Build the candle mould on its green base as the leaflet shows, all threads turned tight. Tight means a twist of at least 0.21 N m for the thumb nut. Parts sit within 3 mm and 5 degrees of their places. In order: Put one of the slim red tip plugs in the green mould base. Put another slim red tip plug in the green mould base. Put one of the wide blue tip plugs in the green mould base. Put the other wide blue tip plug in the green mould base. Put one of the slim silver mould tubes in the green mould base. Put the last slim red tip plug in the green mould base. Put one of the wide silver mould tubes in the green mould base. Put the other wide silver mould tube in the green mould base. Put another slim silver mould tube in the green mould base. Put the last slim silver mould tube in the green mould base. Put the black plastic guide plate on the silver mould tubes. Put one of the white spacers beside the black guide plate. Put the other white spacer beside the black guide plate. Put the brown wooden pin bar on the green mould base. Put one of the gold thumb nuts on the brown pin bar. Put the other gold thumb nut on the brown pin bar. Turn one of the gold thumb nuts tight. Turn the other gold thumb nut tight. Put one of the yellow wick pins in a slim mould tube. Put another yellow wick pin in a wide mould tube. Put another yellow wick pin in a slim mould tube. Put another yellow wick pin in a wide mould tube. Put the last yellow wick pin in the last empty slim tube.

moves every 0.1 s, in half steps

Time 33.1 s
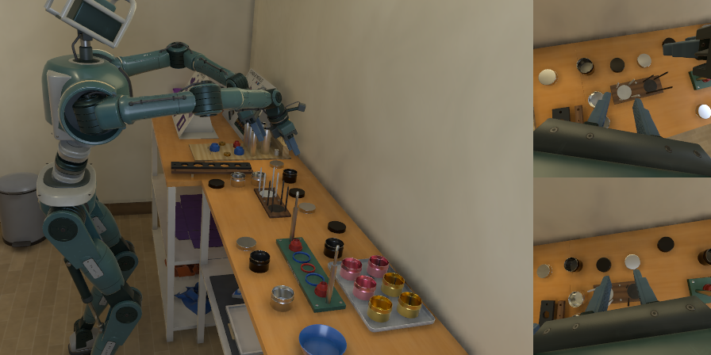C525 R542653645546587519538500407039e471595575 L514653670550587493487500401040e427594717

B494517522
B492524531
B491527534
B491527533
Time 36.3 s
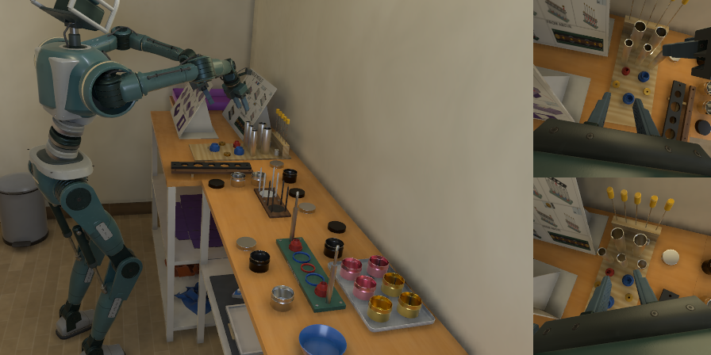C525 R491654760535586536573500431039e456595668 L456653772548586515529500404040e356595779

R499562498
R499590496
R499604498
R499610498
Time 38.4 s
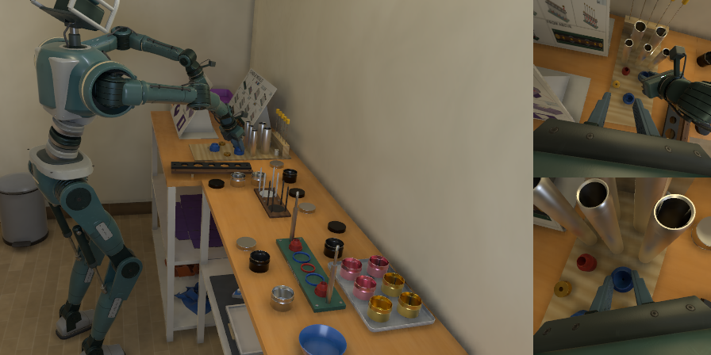C525 R490700759534587536573500432032e453621674 L456653772548587515529500404040e356595779

R500476500 L504522494
R504450499 L509546489
R505428490501498502500 L513568483
R508416480501494502500 L515582480
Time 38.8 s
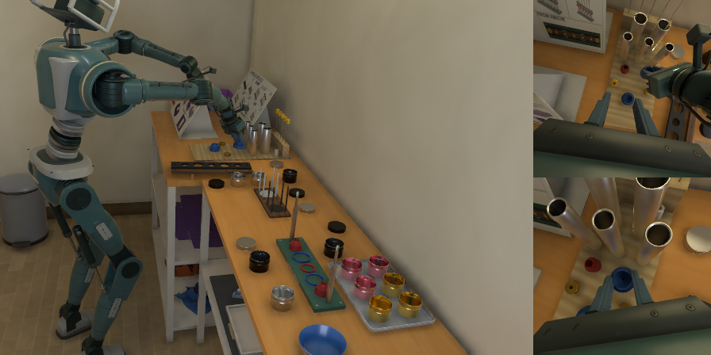C525 R491690759534587537573500432032e456614671 L457662770548587515529500404040e359599778

R511410475500490500500e524438458 L517588480e530540482
R511412471500490500500 L518588477
R513412470498490501500 L517586480
R513410470500490500500 L517588480
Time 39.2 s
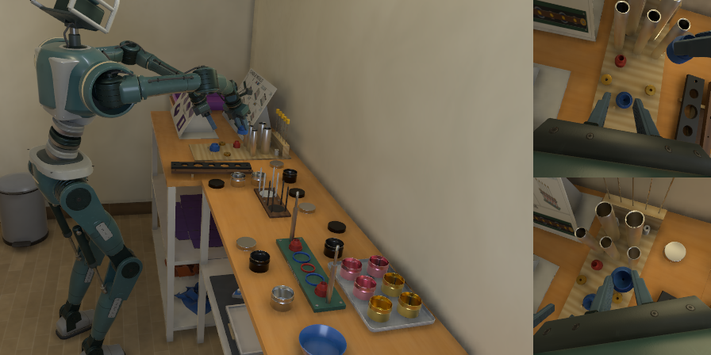C525 R493670753531587539579500438032e461602660 L461682765548587515529500404040e366610773

R513414470500490500500 L513572483
R511416471500490500500 L510552486
R509426476500492500500 L504528492e509510489
R509446482498494501500 Le503500497
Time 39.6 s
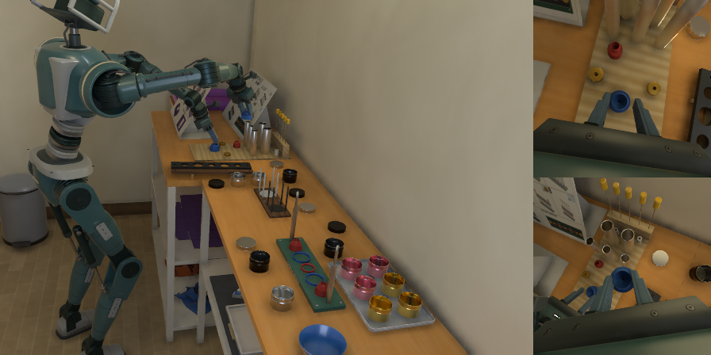C525 R496651746528586542583500444032e463594651 L463694762548587515529500404040e370617769

R506470492 L500500500
hold
hold
hold
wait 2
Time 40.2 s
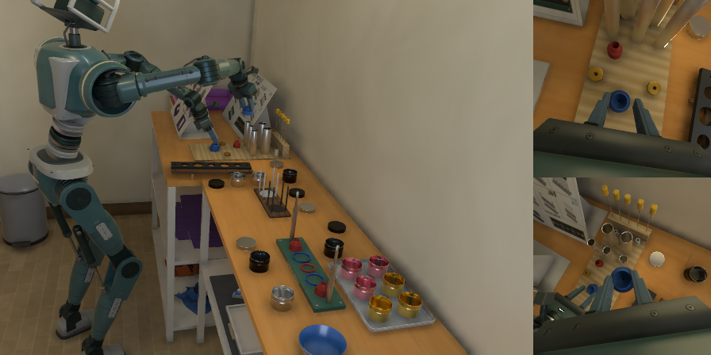C525 R496648745527587542584500445032e463592650 L463694762548587515529500404040e370617769

L501522504
L502540506
L501532502498502501500
hold
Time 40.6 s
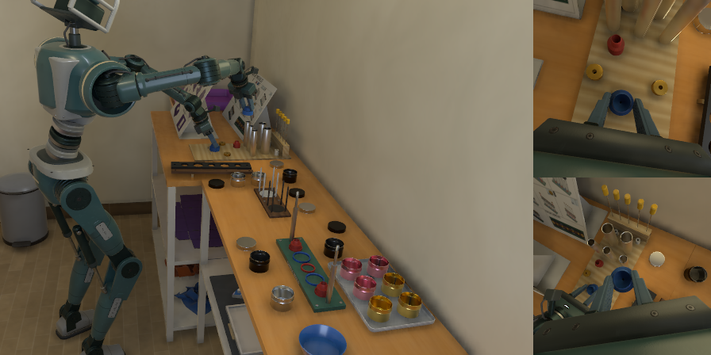C525 R496648745527587542584500445032e463592650 L464700763548587514529500404040e370621768

L500500500500500500500
hold
L500500500500500500460
hold
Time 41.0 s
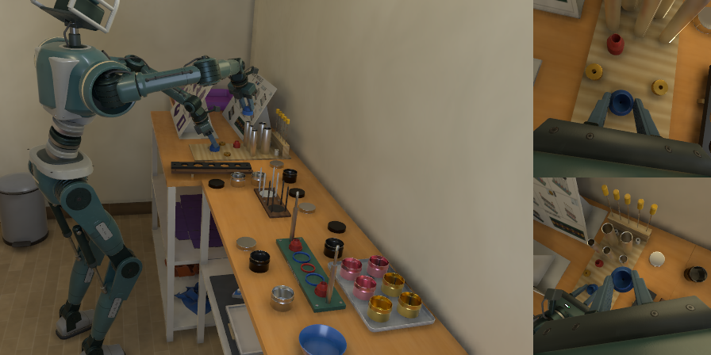C525 R496648745527587542584500445032e463592650 L464700763548587514529500404035e370622768

hold
hold
hold
hold
L500484500500498500500
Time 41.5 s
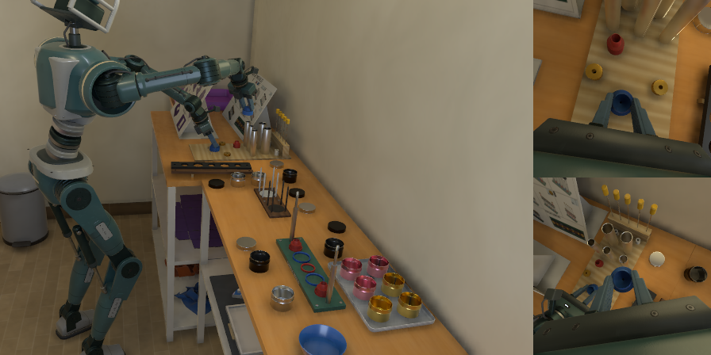C525 R496648745527587542584500445032e463592650 L464700763548587514529500404031e370622768

L499456503
L497426505500492500500e492450515
L495402510500482500500e494430515
L492394513500474500500
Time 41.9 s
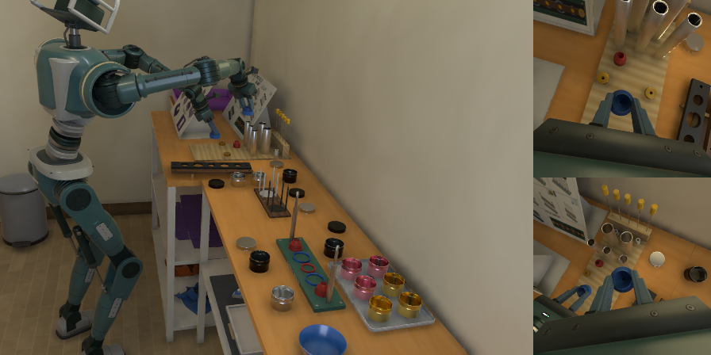C525 R496648745527587542584500445032e463593650 L463682764546587519538499407031e369611771

L491392518500470500500
L491394518500468500500
L491394518503468501500e499436490
L490400516503470501500e498442488
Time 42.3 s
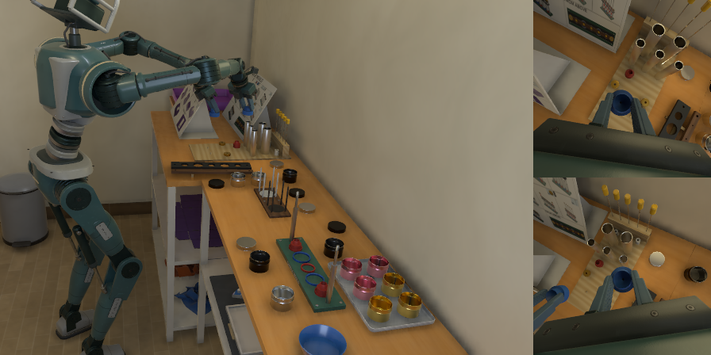C525 R496648745527587542584500445032e463593650 L461658768540587530559500419031e367598771

R499500498 L494418513500476500500e498454488
L497446509500484500500e501470489
L497476505
hold
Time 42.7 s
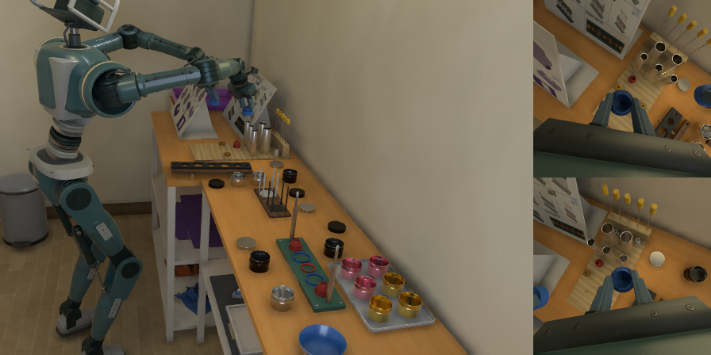C525 R496648745527587542584500445032e463593650 L460648769537587533567500425031e367591769

hold
L500500500
B499498496
B497491486
B493483474
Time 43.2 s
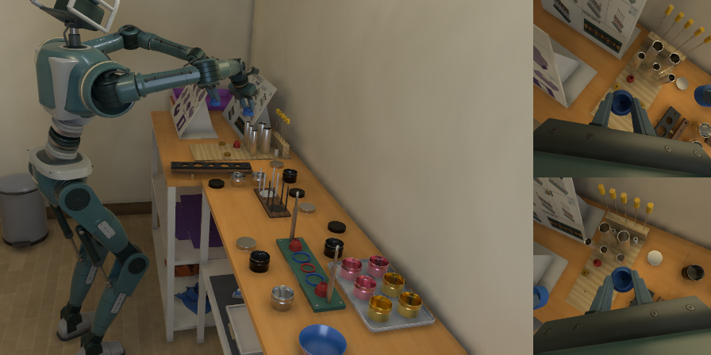C525 R498648741528587541583500444032e463592646 L462648767538587532565500424031e369591767

B490477464
B489474460
B490476463
B493481471
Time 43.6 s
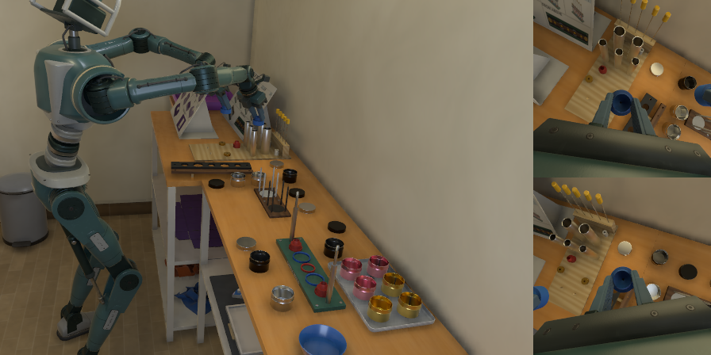C525 R509648711532587538576500435032e464593622 L476648740541587528556501417031e384591752

B496490483
B499495492
B500492489
B500484477
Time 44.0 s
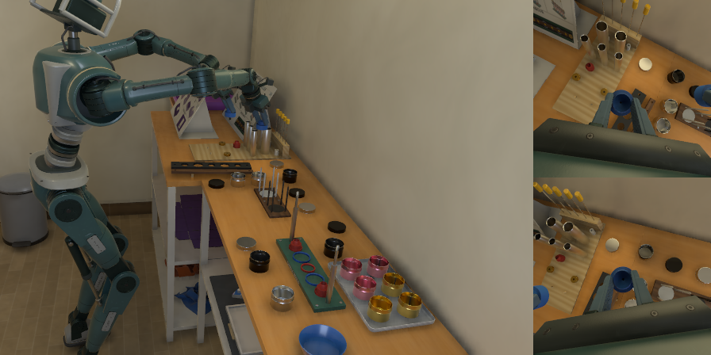C525 R513648701534587536573500431032e464593612 L481648732543587526552500415031e390591746

B499477466
B499473461
B499474463
B499479470
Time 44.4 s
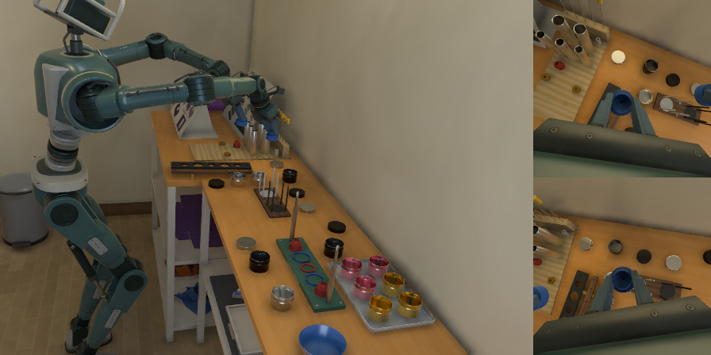C525 R523648672538587532565500424032e464593590 L495648706545587522543501410031e406591731

B499487481
B500495491
B502494490
B504487479
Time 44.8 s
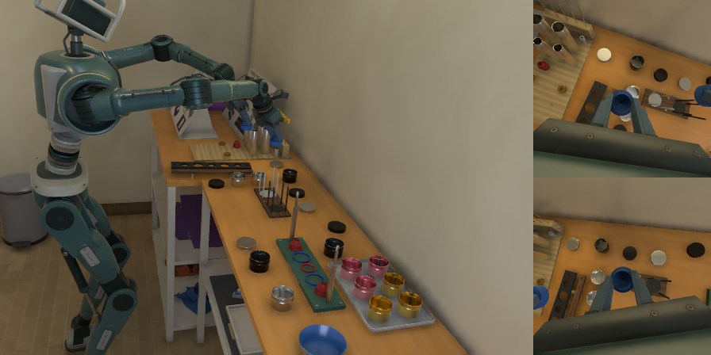C525 R526648661539587530561500421032e464593581 L500648696546587519539500408031e412591725

L503500495500500500500 B506478467
B508473461
B508474461
B506479468
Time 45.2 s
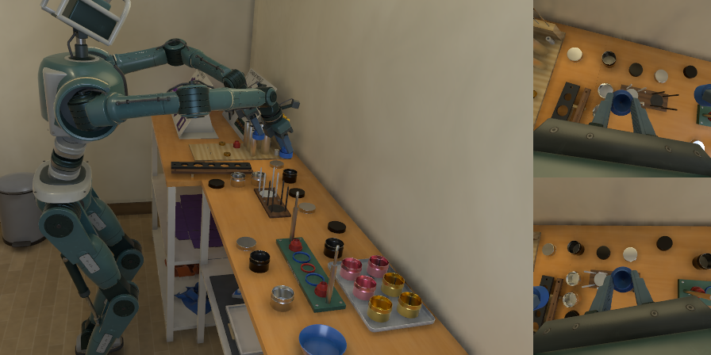C525 R535648632542587526552500415032e464593561 L513648670548587514528500404031e428591709

B504486479
B502494490
B504494489
B509487477
